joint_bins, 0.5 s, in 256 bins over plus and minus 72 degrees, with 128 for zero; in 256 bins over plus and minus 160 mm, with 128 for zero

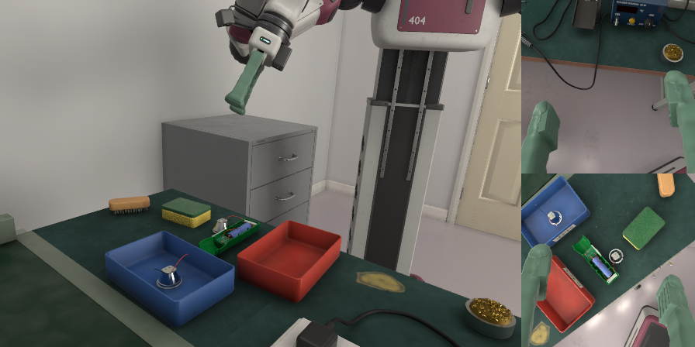R joints 20 51 108 -148 110 94, 440 -393 896, 28 -36 -89, -96 -17 -23, 100. L joints 18 35 96 -130 68 3, 532 228 875, 64 -32 -69, -21 -95 25, 100. Torso joints 720. Camera 1059 -255 966, -95 -14 -30, -16 99 5

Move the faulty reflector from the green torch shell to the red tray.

128 127 128 125 129 136 255 128 128 128 128 128 128 255 128
